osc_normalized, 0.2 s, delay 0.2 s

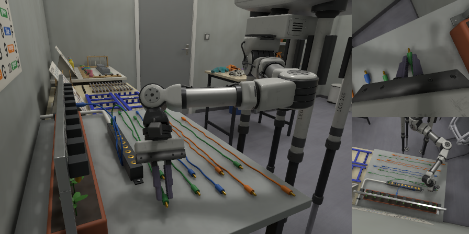R 781 303 39, 10 55 -83, 98 -19 0, 13. Base. Camera 950 687 370, -42 -84 -33, -90 44 3

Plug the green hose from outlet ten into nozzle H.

[0.028, -0.179, 0.286, 0.000, 0.010, -0.217, 1.00, 0.000, 0.000, 0.000]
